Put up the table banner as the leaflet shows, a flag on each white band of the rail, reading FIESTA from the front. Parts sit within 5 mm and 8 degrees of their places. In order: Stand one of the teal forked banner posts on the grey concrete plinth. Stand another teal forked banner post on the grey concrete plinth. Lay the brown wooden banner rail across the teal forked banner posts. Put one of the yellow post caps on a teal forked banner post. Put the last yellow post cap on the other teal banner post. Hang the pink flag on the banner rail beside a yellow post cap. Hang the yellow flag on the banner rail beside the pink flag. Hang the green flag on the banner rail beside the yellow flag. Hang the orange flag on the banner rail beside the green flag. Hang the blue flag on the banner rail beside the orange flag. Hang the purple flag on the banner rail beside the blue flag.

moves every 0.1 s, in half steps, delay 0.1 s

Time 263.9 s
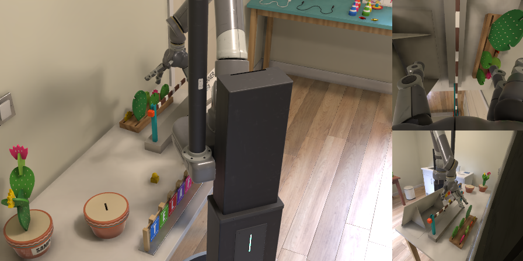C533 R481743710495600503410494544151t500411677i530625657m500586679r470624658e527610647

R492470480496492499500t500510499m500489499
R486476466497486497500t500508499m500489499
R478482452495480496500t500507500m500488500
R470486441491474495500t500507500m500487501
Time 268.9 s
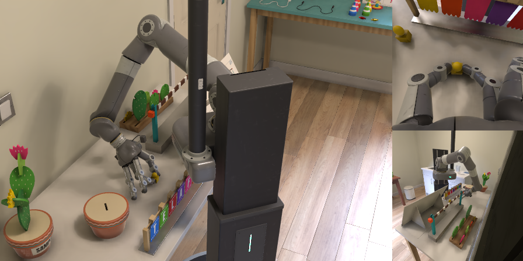C533 R461788611567570477471496404020t500476675i530617664m500519677r470617664e466660656

Rt500510497i500495503m500485495r500494504
Rt500512496i500498501m500482493r500496503
Rt500514495i500496502m500479491r500497502
R502498501t500517493i500493504m500475489
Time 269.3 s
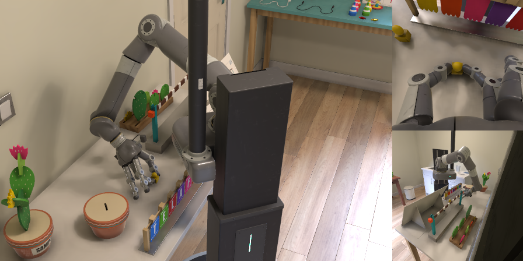C533 R461788610567571476471494404021t500476676i530609669m500520677r470611668e466659656

R502480501t500518493i500493504m500472488
R501460503i500493504r500499501
R498446506504510501500t500516494i500494503m500475489r500501499
R496440511503524503500t500513495m500479491
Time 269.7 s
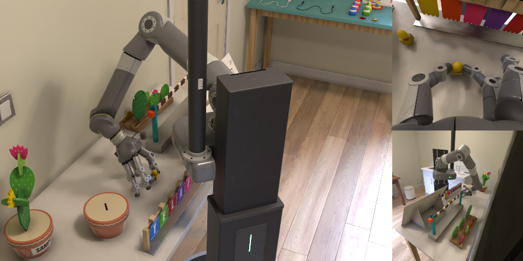C533 R461783611567571476471495404020t500476675i530602673m500519677r470605672e468656656

R495428526501538503500t500515494i500497501m500477490
R496414537501550503500t500517493i500497501m500474488
R498408550502562505500t500518493i500497501m500472487
R499408559501568503500
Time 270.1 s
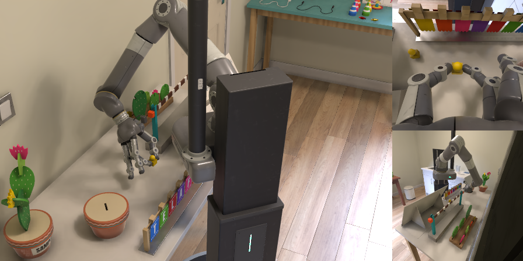C533 R460767616556573461446496416020t500476675i530597675m500519677r470602674e483641660

R500412568500570500500r500506496
R501418572500568500500
R504424575498568499500
R506432580496570499500
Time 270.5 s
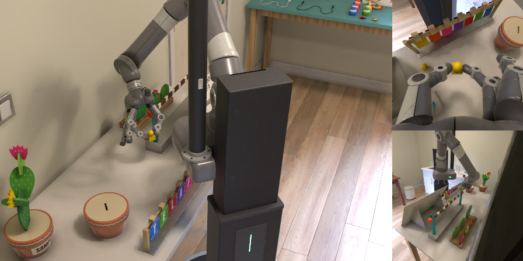C533 R459745631524576439409496459020t500477675i530595676m500519677r470603674e514623660

R506440587496570499500
R506448589494568500500
R505460584493564502500
R505474578493556502500
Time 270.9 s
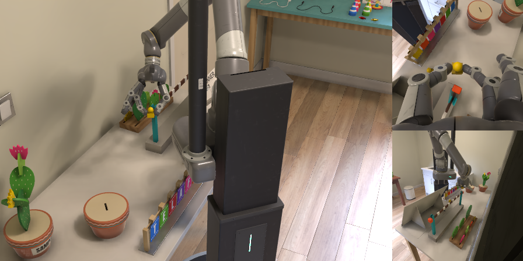C533 R459734648494574433400496505020t500477675i530595676m500519677r470603673e527617656

R505490561493544502500
R503502541496532501500
R499506521497516501500
hold
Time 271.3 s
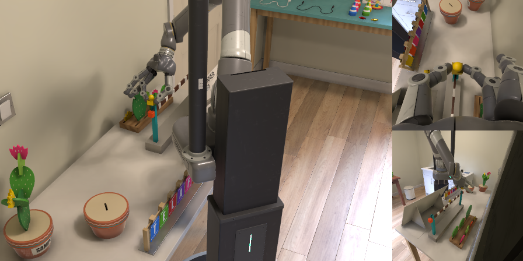C533 R459731661470571436408496539020t500477675i530595676m500519677r470603673e536617656

R500500500500502500500t500516494i500499500m500476489
Rt500510497i500498501m500484494r500504497
Rt500507498m500488496
Rr500505497
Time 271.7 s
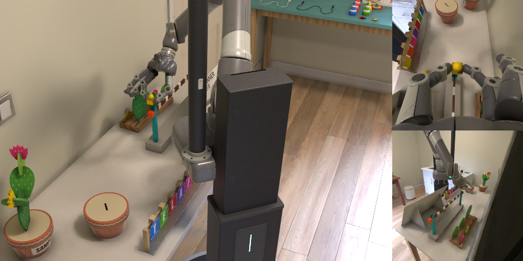C533 R459731662468571437409496541020t500476675i530594676m500520677r470603674e536617656

Ri500501500
R500500500m500488496
hold
R503504503
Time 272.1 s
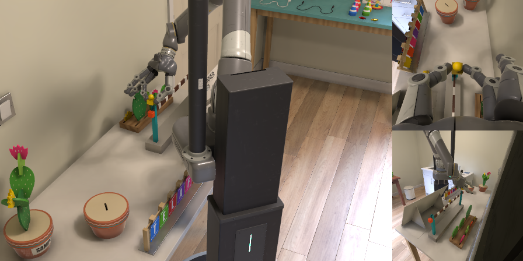C533 R459731662468571437409496541021t500476675i530594677m500520678r470607671e536617656

R506506506
R506506506
R506506506
R506506506
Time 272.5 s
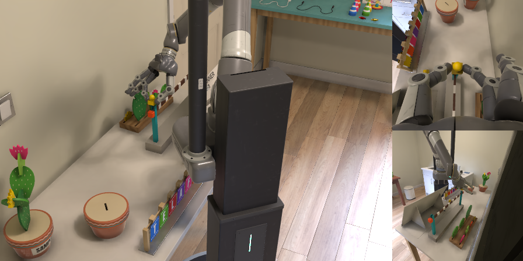C533 R460732663468571437409496541021t500476675i530595677m500520678r470607671e537618657

R506506506
R503510503
R500512500
R498510499
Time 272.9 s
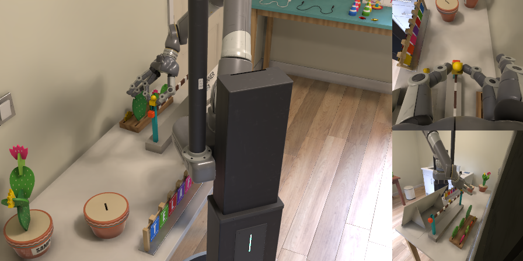C533 R461734664468571437409496541021t500476675i530595677m500520678r470607671e537619658

R500510500
R500510500
R500510500
R500512500
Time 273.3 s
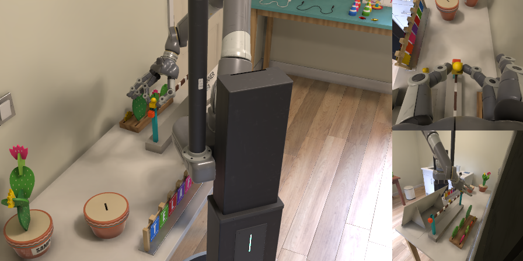C533 R461736664468571437409496541021t500476675i530595677m500520678r470607671e537620659

hold
R500504500
hold
hold
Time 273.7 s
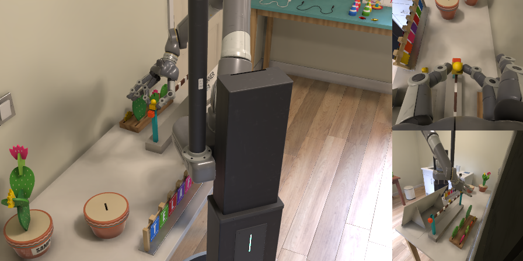C533 R461738664468571437409496541021t500476675i530595677m500520678r470607671e537621660

Rt500509497m500486495
Rt500505499m500493498
Rt500499500m500500501
Rt500498500m500501500
Rt500497500m500502500
Rt500496500m500503499
Rt500495500i500509496m500507500r500505497
Rt500497500i500517491m500506500r500511492
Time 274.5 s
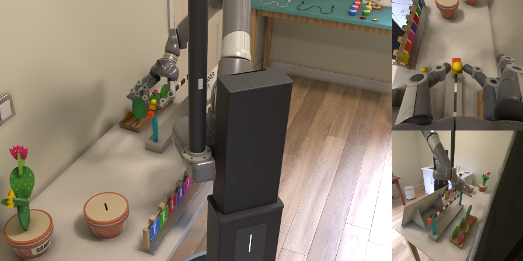C533 R461738664468571437409496541028t500472676i530595676m500523678r470607671e537621660

Ri500517490
Ri500514491r500506495
Ri500512491r500505495
Ri500510491r500507494
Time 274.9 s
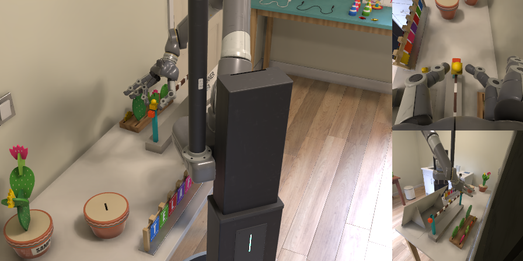C533 R461738664468571437409496541035t500470676i530615665m500528678r470616664e537621660

Ri500507493r500508494
Ri500505496
hold
Rr500501499
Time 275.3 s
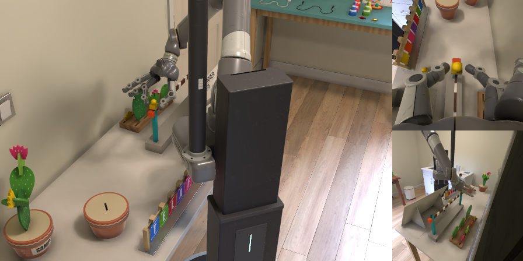C533 R461738664468571437409496541035t500470676i530625657m500528678r470624658e537621660

R500488500t500495500m500504500
R500466500
R501452498t500492500m500507500
R502446494502498501500t500489500i500501499m500511500
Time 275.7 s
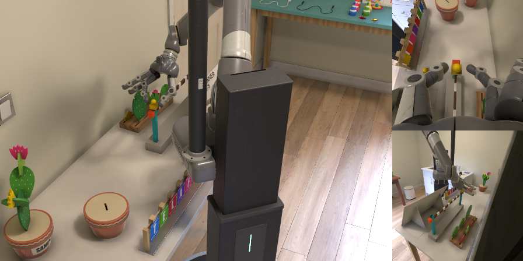C533 R461733664468571437409496541043t500466676i530624658m500532678r470623659e537619658

R505454487506490502500
R506470470508480501500
R510490453511466499500
R518514436513450498500
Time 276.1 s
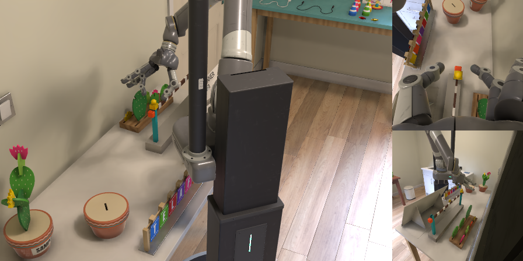C533 R463725660474574438405493531061t500457676i530623658m500541678r470623659e537612650

R526534431514440496500
R535548434513436494500
R543556443513432494500
R546560452512430496500
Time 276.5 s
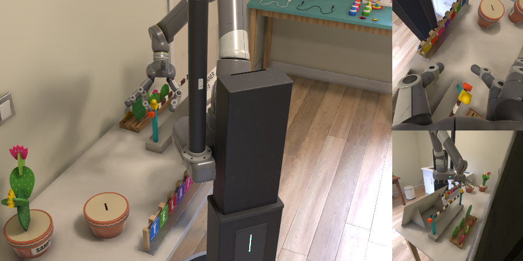C533 R470733645505581441401495484062t500456676i530623658m500542678r470623659e530610648

R549562462512432496500
R548566470511432498500
R546568476511430499500
R546572482508430503500
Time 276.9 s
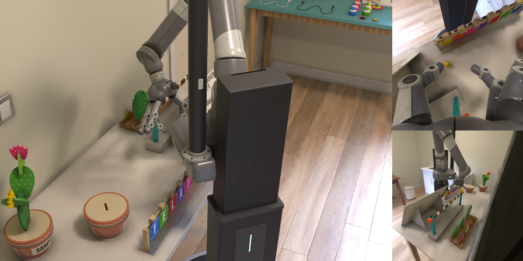C533 R482748637534584459424499435062t500456676i530623658m500542678r470623659e521613651

R540576488507434504500
R532578494506440506500e452534522
R520572496504452506500
R511560498502468505500
